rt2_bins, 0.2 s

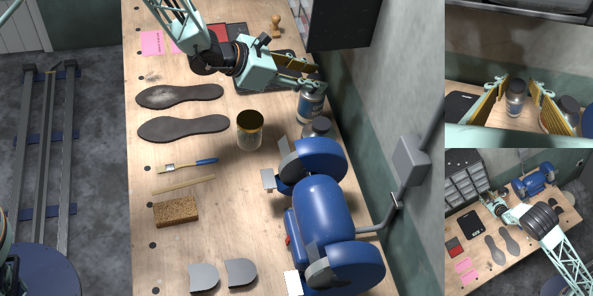R 1041 174 177, 88 10 -47, 10 -99 -1, 60. Camera 662 -812 1189, 8 61 -79, 99 -14 -1

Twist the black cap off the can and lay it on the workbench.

0 128 130 128 127 128 101 168
